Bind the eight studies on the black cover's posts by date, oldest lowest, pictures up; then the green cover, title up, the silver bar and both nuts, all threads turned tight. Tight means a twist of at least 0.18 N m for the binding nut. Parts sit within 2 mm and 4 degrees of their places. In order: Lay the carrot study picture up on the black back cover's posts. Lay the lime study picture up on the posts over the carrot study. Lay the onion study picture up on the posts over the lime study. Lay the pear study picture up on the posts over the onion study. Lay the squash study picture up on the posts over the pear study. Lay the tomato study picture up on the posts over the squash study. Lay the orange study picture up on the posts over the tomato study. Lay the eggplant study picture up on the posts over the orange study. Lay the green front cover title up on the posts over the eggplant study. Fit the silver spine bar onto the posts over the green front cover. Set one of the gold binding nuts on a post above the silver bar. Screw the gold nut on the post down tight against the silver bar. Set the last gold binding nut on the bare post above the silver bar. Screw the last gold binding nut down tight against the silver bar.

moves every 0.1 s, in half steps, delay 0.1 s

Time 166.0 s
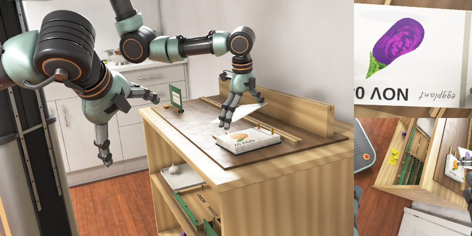C516 R473546397515570570558436551126t500425646i512574647m488574647e389514380 L547578486494597525586492551126t500589636i512413638m488412637e475513498

L510536465511528524500
L503530482507516514500
L498514495
hold
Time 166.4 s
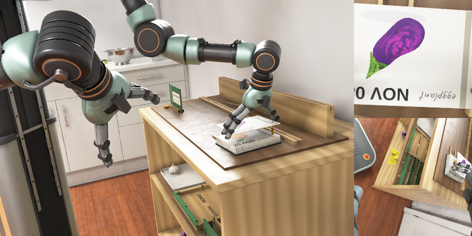C516 R473546397515570570558436551126t500425646i512574647m488574647e388514380 L548583481485593532592501539126t500589636i512414638m488412637e484509488

hold
hold
hold
hold
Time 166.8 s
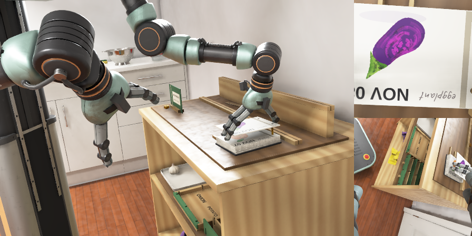C516 R473546397515570570558436551126t500425646i512574647m488574647e388514380 L548583481486594532592501539126t500589636i512414638m488412637e484509488

L498500504
hold
hold
hold
hold
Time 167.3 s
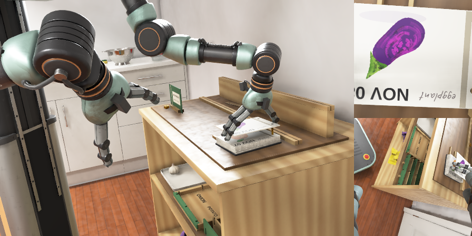C516 R473546397515570570558436551126t500425646i512574647m488574647e388514380 L548584482486594532592501539126t500589636i512414638m488412637e484509488

L498504499499500497500
L498508499
L498510499498500499500
L500508500
L499508502
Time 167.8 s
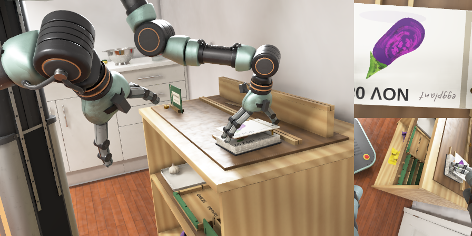C516 R473546397515570570558436551126t500425646i512574647m488574647e389514380 L548586481486594531592500539126t500589636i512414638m488412637e484509488

L497508501
L497508501
L497508501
L498508499
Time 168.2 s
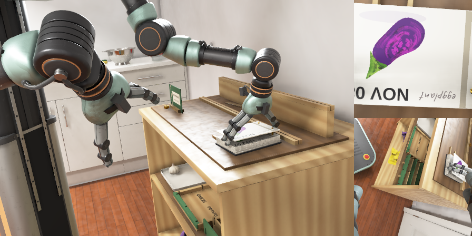C516 R473546397515570570558436551126t500425646i512574647m488574647e389514380 L548588481486594531592500539126t500589636i512414638m488412637e484509488

L497508501
L497508501
L499506502
hold
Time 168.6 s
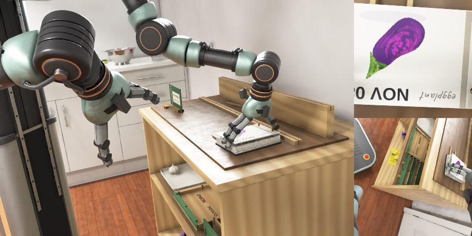C516 R473546397515570570558436551126t500425646i512574647m488574647e389514380 L548590481486594531592500539126t500589636i512414638m488412637e485508488

hold
L498498499t500493504i500505503m500505503
Lt500497502i500502502m500502502
Lt500501500i500499500m500499500
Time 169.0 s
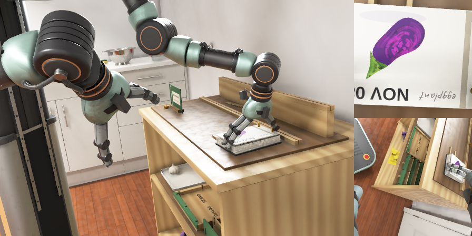C516 R473546397515570570558436551126t500425646i512574647m488574647e389514380 L548590481487594531592500539126t500590636i512413638m488411637e485508488

L498482499t500502499i500499499m500499499
L500462500502500501500t500501499
L500452500
L500454500504500502500i500497498m500499499
